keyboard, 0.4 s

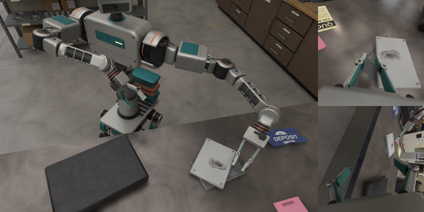R -91 810 766, 64 64 -43, 53 -77 -36, 144. L 398 886 461, -44 71 -56, -79 0 62, 32. Camera 947, 2 73 68, 100 -3 0

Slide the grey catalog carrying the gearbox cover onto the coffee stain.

L> d21 r41 w26 z62
